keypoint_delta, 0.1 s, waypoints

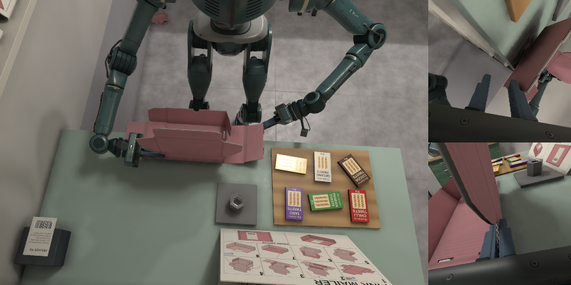R -182 1011 368, 96 28 -7, -7 0 -100, 2. L 181 1039 487, -83 50 -23, -41 -84 -35, 29. Base. Camera 1063, 0 93 38, 100 0 0

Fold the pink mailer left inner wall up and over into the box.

R506504501500501498501501507 L484478509499479470495506517 B500500500
